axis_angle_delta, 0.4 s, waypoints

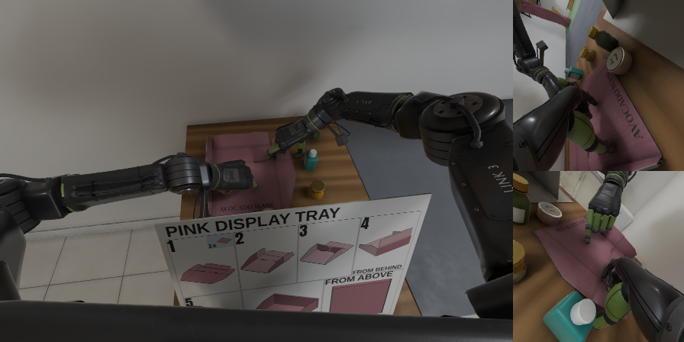R 530 -68 3, -3 13 -99, -26 96 14, 35, tips 16 11 108, 15 79 110, 6 44 74, -10 40 66, -22 39 60. L 415 65 15, 38 8 -92, -22 97 -1, 56, tips 12 3 124, 13 -92 125, 6 -43 75, -10 -40 66, -21 -39 59. Base. Head 2 56. Camera 91 3 575, 56 2 -83, 3 -100 0

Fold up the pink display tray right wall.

right position: 0.0 1.0 -0.2; rotation: 0.40 -0.90 0.20 0.7; gripper: 3.5; thumb: 0.0 0.2 0.0; index: 0.0 0.0 0.0; middle: 0.0 0.0 0.0; ring: 0.0 0.0 0.0; little: 0.0 0.0 0.0
left position: 0.1 0.3 -1.1; rotation: -0.18 0.98 -0.08 1.0; gripper: 3.2; thumb: 0.3 -1.8 0.1; index: 0.3 1.3 0.1; middle: 0.0 0.0 -0.5; ring: 0.0 0.0 -0.5; little: 0.1 -0.1 -0.4
base: 0.0 0.0 0.0
